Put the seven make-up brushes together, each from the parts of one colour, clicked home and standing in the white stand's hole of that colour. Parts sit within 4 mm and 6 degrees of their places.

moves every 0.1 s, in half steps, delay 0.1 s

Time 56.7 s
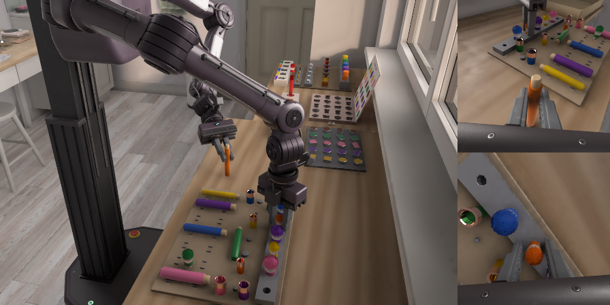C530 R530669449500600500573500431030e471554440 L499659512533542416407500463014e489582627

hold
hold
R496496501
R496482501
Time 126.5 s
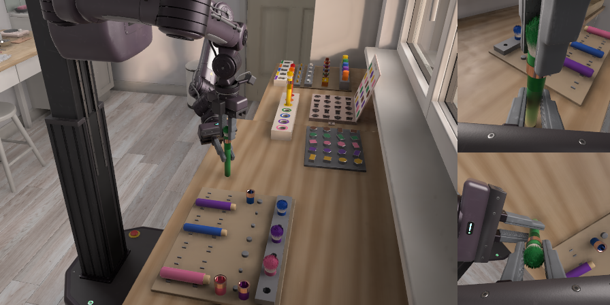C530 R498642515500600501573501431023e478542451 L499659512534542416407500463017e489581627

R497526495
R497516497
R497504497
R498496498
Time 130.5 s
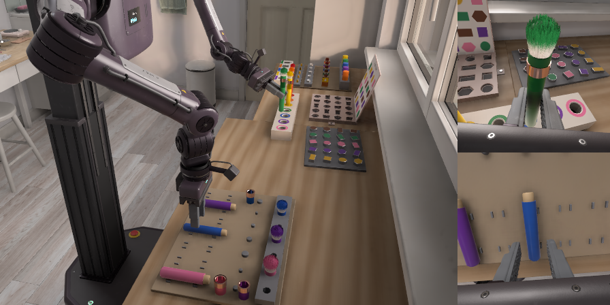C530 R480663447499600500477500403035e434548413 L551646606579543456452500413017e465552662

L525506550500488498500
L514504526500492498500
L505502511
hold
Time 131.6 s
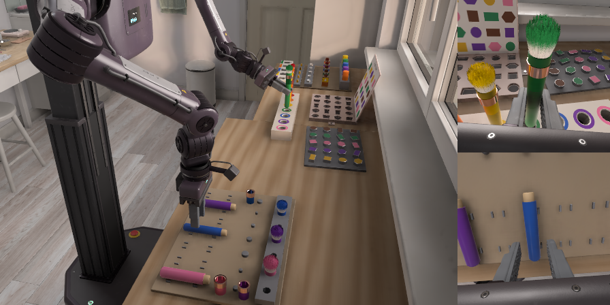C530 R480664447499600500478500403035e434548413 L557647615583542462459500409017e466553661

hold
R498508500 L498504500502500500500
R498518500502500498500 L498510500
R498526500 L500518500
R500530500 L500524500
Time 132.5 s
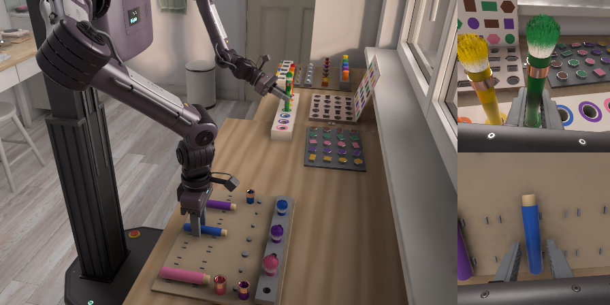C530 R481671448500600500478500403035e436551414 L557655615583542462458500409017e469558658

hold
L498500498
hold
R498498500500500500465 L498498500500500500515
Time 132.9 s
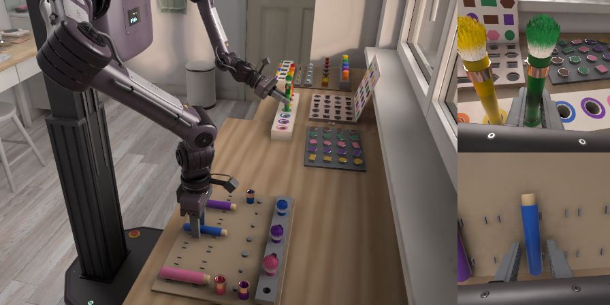C530 R481672448500600500478500403035e436552414 L557657615583542463459500409017e470560657

hold
hold
hold
hold
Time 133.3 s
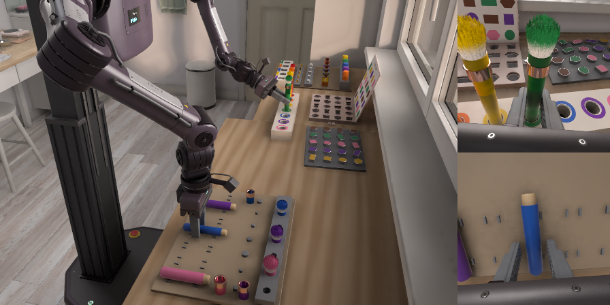C530 R481672448500600500478500403034e436552414 L557657615583542463459500409023e470560657

hold
hold
hold
R500492500 L492494502
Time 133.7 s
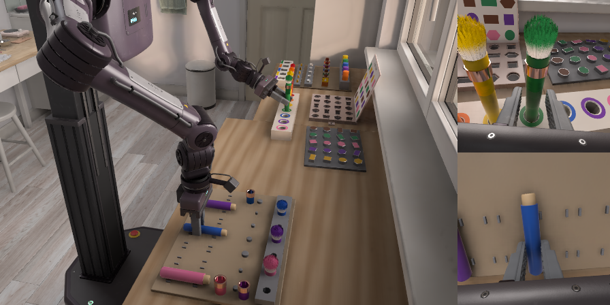C530 R481672448500600500478500403018e436552414 L557657615583542463459500409032e470560657

R500478500 L479488507
R500464510502496498500 L462482504498502500506
R501454524505490493500 L447476491492506502500
R507456541506482490500e493484495 L444476467486512501500
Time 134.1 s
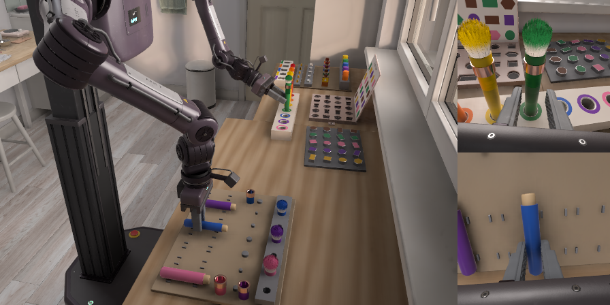C530 R481667449501600501479501402018e434550413 L553655616582542462458500409032e467557659

R511468561507476486500e502488498 L447482438478516503500
R516478572509474484500e509496502 L453490416475520506500
R518482574510472481500e509498502 L455492410473522506500
R517482576510472481500 L455490408471522507500
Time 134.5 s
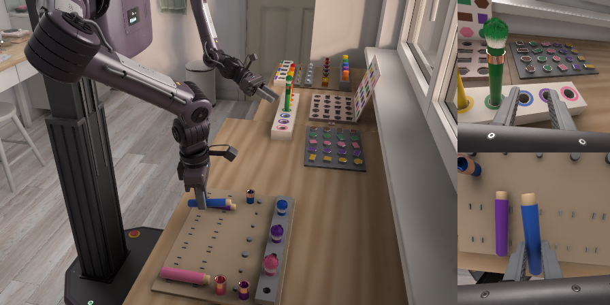C530 R484660461510599507496507400018e434547413 L541651604576537447448485416038e465556661

R515480575508472480500 L454488406473524508500e521518485
R515480575505472478500 L452488406473524508500e525520482
R516480574505472478500 L453488408473524508500e524524480
R517480576505472478500 L453490408475524510500
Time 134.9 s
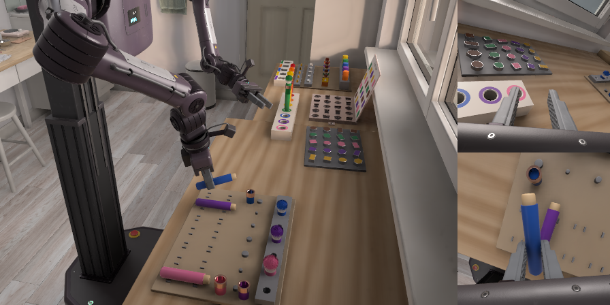C530 R488656478523596516519512403018e436548414 L531649584563528428436465431038e469560658

R515480577505474478500 L453490410476524511500
R515480575503474477500 L453488410476524511500
R515478575503474475500e530510516 L453488410478526511500
R514480573503476475500e533510519 L451488410478526513500
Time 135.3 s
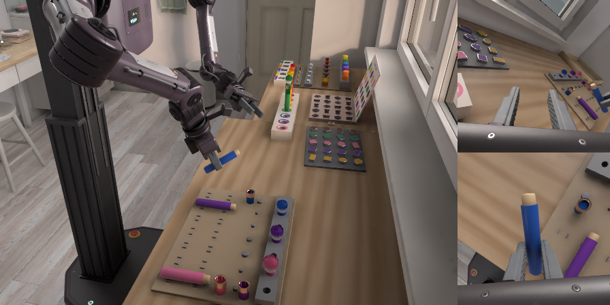C530 R492652495534591525541510409018e442551416 L521647563546517413429448452038e474566653

R516480570501476477500e533512519 L451488410478526513500
R511484557500480482500e529512520 L452488412480528513500
R506488538501488485500 L452488412480528513500
R502492520500494492500 L452488414482526512500
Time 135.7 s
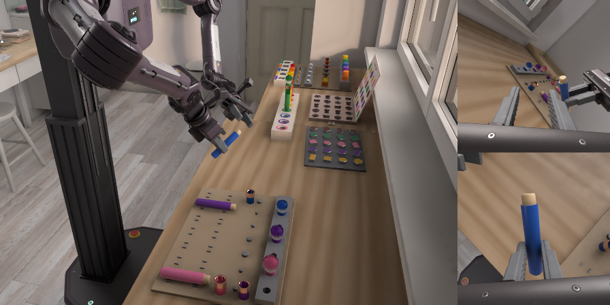C530 R495648510543584532557502418018e449553420 L511644543526506404428435476038e479573645

R499496506 L453490418484526512500
L463490434486522511500e521528454
L474494455492516508500
L485496477497508503500
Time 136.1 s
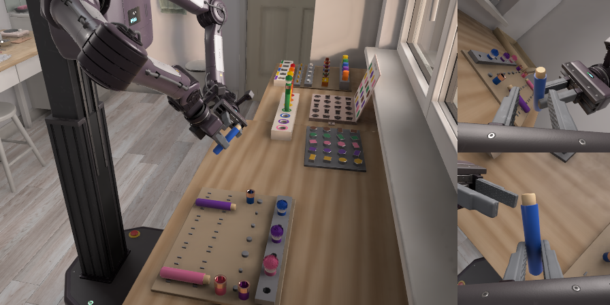C530 R496647513545582534559500420018e450554421 L502642526507495400432427499038e484580635

L494496491
hold
L498498502500500500500
hold
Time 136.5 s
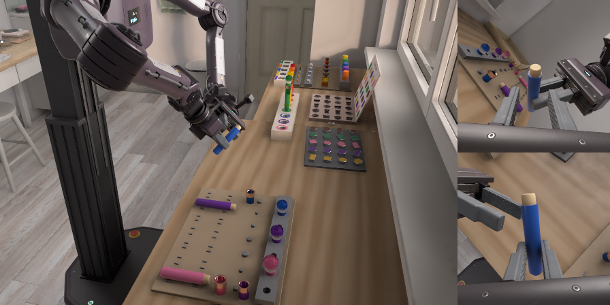C530 R496647513545582534559500420018e450554421 L500642523504493400433426503038e485581633

L499500494
L498498484
L500498473500500502500
L500496465
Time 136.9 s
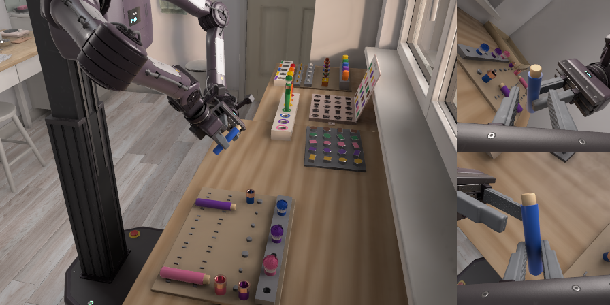C530 R496647513545583534559500420018e450554421 L500642521504493400433426503038e485582632

L498496464
L500496471
L498498482
hold
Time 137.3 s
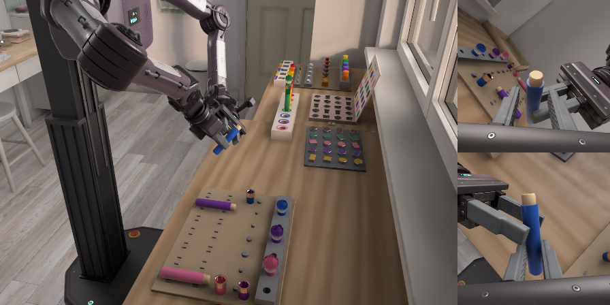C530 R496647513545583534559500420018e450554421 L500641514504493400434425503038e486584628

hold
L498498500500500500462
hold
hold
L498498500
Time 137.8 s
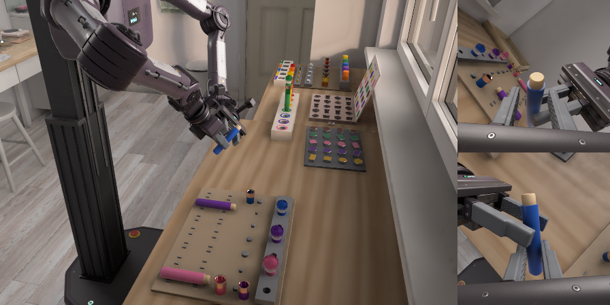C530 R496647513545583534559500420018e450554421 L500641513504493400434425503032e486584628

hold
hold
R498498500500500498516
hold
hold
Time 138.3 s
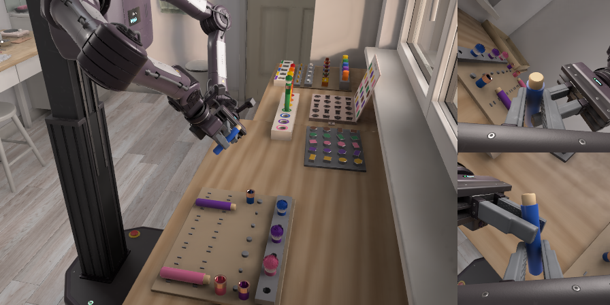C530 R496647513546582534559500420018e450554421 L500641513504493400434425503019e486584628

hold
hold
R498500500
R498498500
R492488493
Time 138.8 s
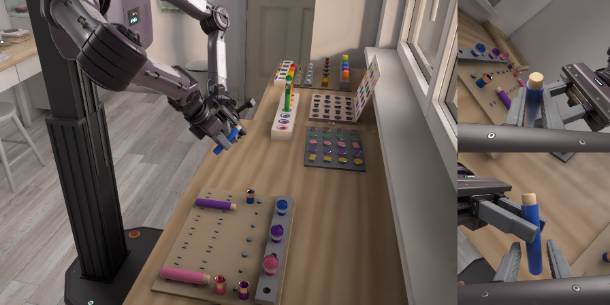C530 R496647513546582534559500420034e450554421 L500641513504493400434425502019e486584628

R486478485500500500503
R485470469498498502500
R492470455495498505500
R516484445490496510500e490466492 L498502498503498495500
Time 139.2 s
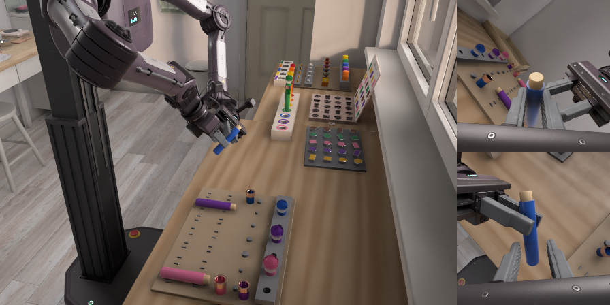C530 R494643509545583533560500420038e445551418 L500641513504493400434425503019e486584628

R540504440485494516500e519466504 L498506500508496490500
R555518434484494518500e534472517 L498510500513494483500
R561524433482494518500 L500514500516490478500
R563524433480494519500 L498514498519490475500
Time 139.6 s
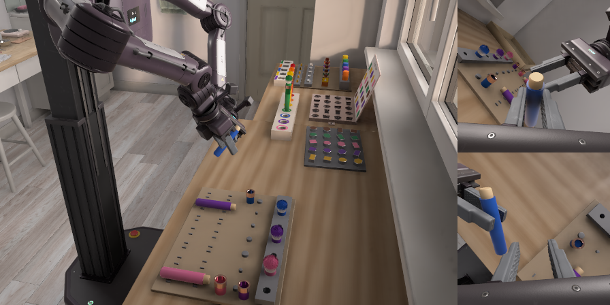C530 R501643495535590527563499422037e446544418 L500643513506499400428430496019e487582628

R563522433482494520500 L494516499521490475500
R563522435482492520500 L496516499523490472500
R563522433482492520500 L496516499523492472500
R561522433482492520500e564496556 L498516498523494474500e501496504
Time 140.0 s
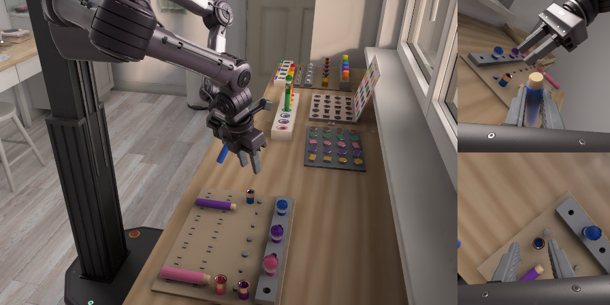C530 R516648480519597515567498426037e457542424 L500646512515512402417448481019e489580629

R559522434482494520500e564500566 L498516498523494476500e499498504
R555522443485494516500e557512565 L496516499523496476500
R543524454489494513500e551522562 L496514499523496476500
R526520470492498508500 L494516499525496476500
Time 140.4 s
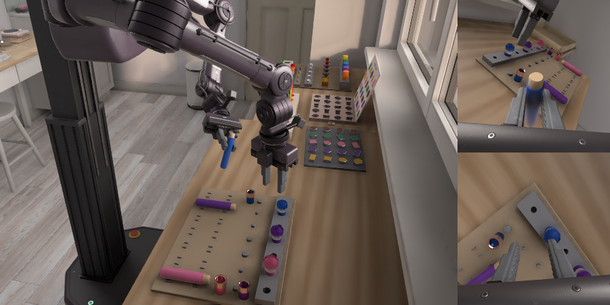C530 R529654466504600504572500430037e469543437 L500650512523526406410469469019e489579629

R511514485495500503500 L496514499525498476500
R501508494 L496514499524498478500
L496516499521498483500e500508492
L496520499514500489500e493514497
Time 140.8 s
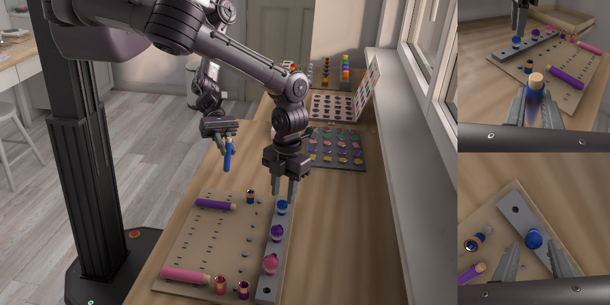C530 R533657462499600500572500431037e474546443 L499654512531538413407492464019e491578627

L498518500507500492500e491514498
L498514500e495510497
L500508500500500500500e499506496
hold
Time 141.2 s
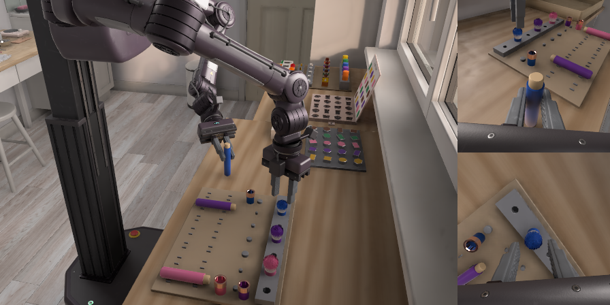C530 R533657462499600500572500431037e474546443 L499658512534542416407500463019e489581627

L498500500
hold
hold
R498510500
R496522501502498498500
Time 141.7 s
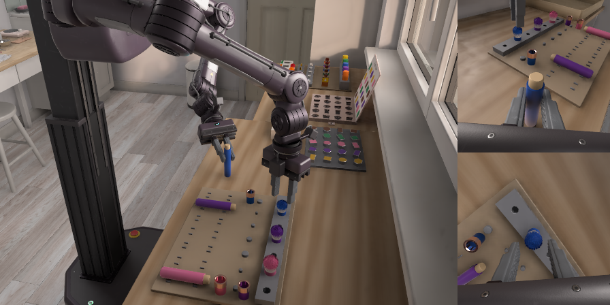C530 R533658462500600500572500431037e474546443 L499659511533542416407500463019e489581627

R496536501
R498542500
R498538500
R498528500
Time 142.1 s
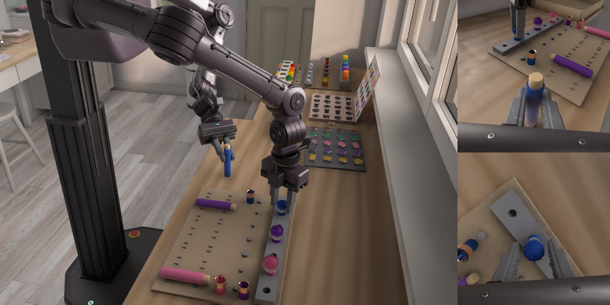C530 R533666462500600500573500432037e474551445 L499659511533542416407500463019e489581627

R498514500
hold
hold
R498496500500500500462
R498498500
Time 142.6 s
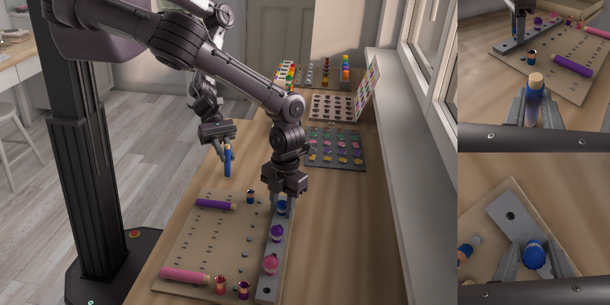C530 R533669462500600500573500432037e474554446 L499659511533542416407500463019e489581627

hold
hold
hold
hold
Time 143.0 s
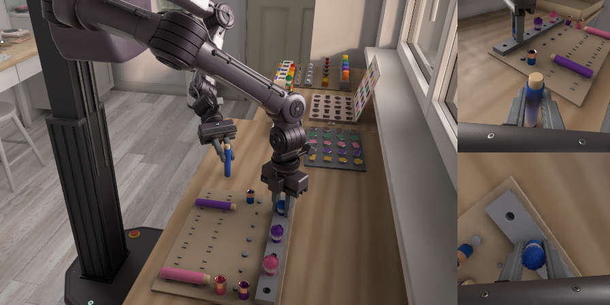C530 R533669462500600500573500432025e475554447 L499659511533542416407500463019e489581627

R496494501
R498482500
R497466503
R482452512
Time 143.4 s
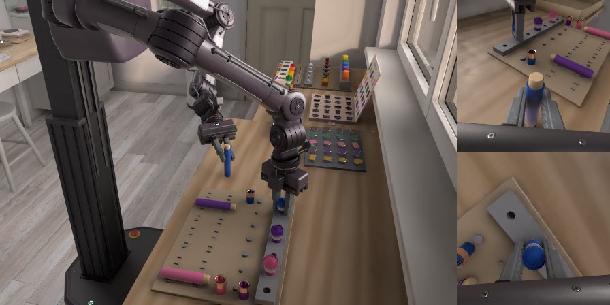C530 R533667462500600500573500432025e474553446 L499659511533542416407500463019e489581627

R466448524
R448460542
R433478558500502502500
R431492558
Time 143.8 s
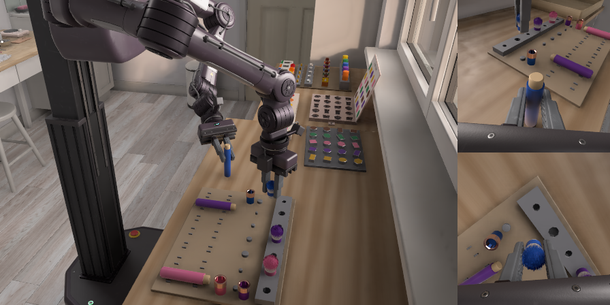C530 R525657469500600500573500432025e471546439 L499659511533542416407500463019e489581627

R441502550e500502498
R460510533
R479510517
R491508506
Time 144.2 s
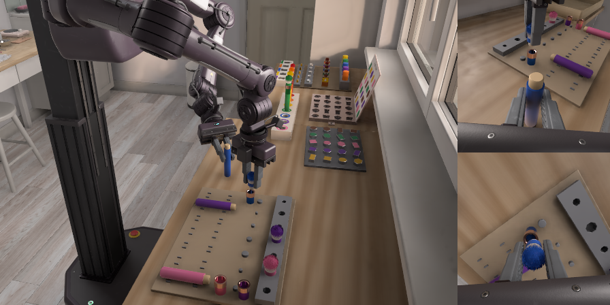C530 R514658478500600500572500431025e469546437 L499658512533542416407500463019e489581627

hold
hold
hold
R498500500498500500500
R498502500
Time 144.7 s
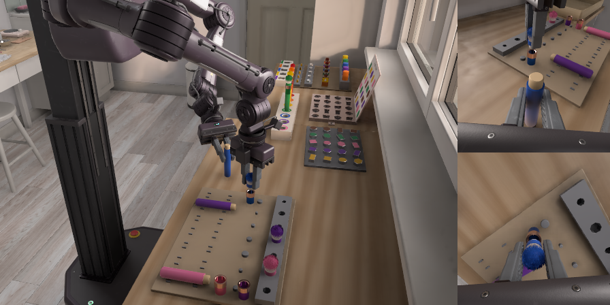C530 R514659479500600500572500431025e469547437 L499659511533542416407500463019e489581627

R496508501
R496512499
R498516498
R498520500
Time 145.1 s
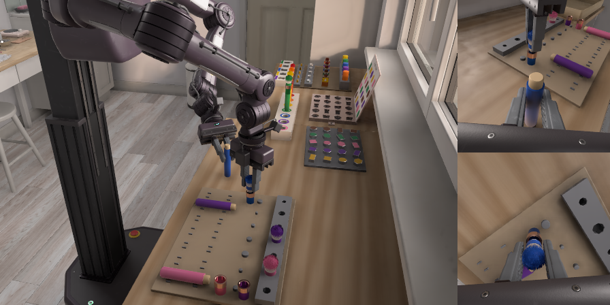C530 R513661479499600500572500431025e470548438 L499659511533542416407500463019e489581627

R498522500
R496522499
R493524497
R493530497
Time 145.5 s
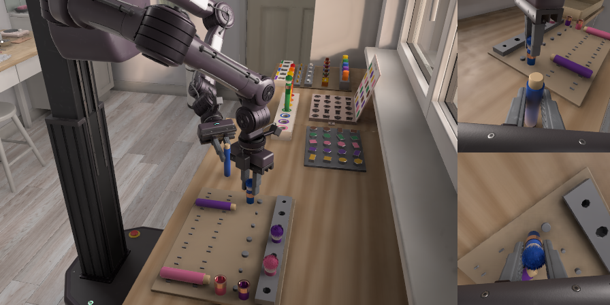C530 R514664479500600500572500431025e470550439 L498658512533542416407500463019e489581627

hold
R493528495
hold
hold
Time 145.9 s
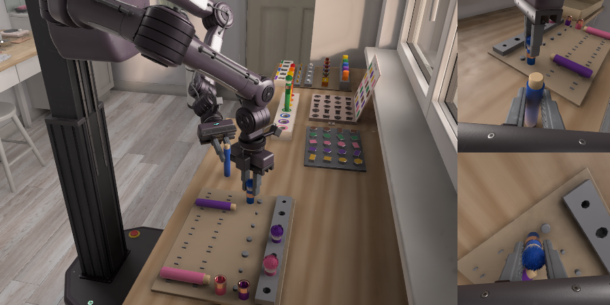C530 R514664479500600500572500431025e470550439 L499659512533542416407500463019e489581626

R493508497
R494490499
R496474501
R495460503e499476494
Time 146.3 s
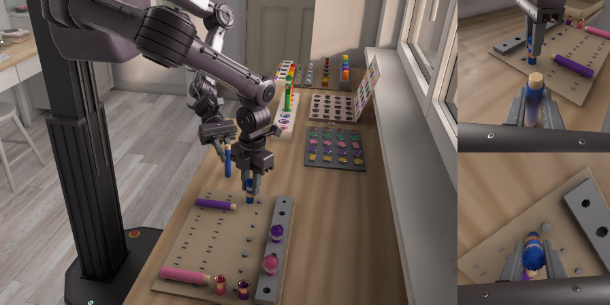C530 R514663479499600500573500431025e470550439 L499659511533542416407499463019e489581626

R489446515e496468493
R484436528e499466496
R478440548e508470508
R470448566
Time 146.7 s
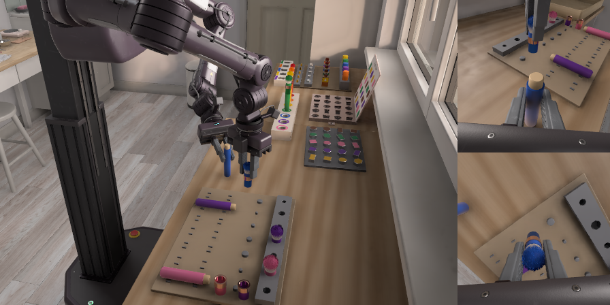C530 R511651483500600500572500431025e469544437 L499659511533542416407500463019e489581627

R467452575
R464456578
R464454578
R464456576
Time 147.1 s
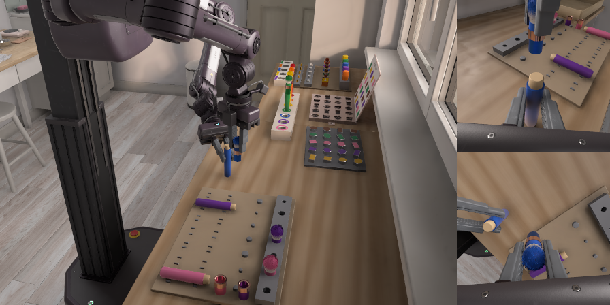C530 R504641500500600500572500431025e472540441 L499659511533542416407500463019e489581626

R468468567
R475484553e520492533
R484498530
R493506514
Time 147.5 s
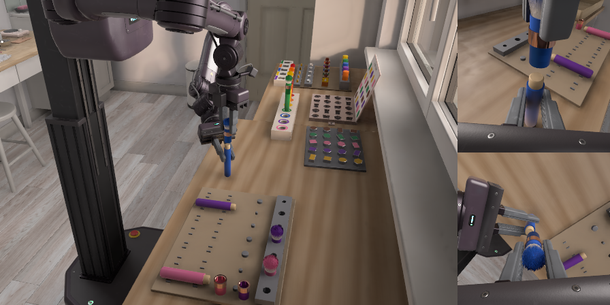C530 R498635513499600499573500431025e477538449 L499658512533542416407500463019e489581626

hold
R498502498
hold
hold
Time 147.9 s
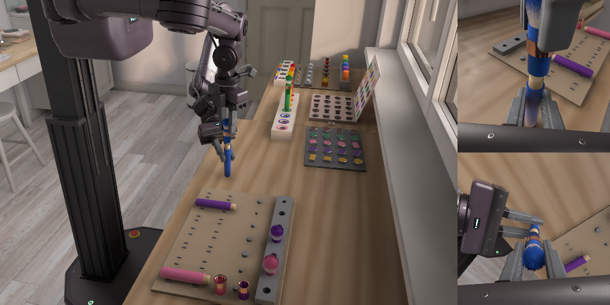C530 R498636514499600500572500431025e478538450 L499659511533542416407500463019e489581626

R498502498
R498504498
R500508498
R500510498
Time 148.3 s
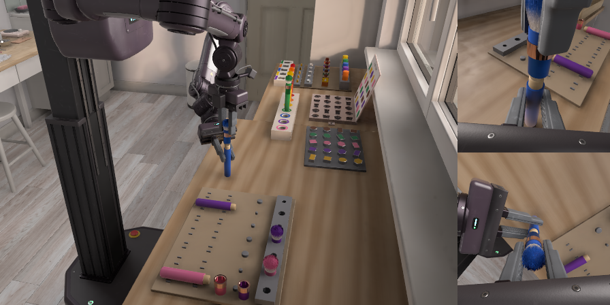C530 R498637514499600500572500431025e478539450 L499659512533542416407500463019e489581626

R498514498
R498514498
R498512500
R498508500
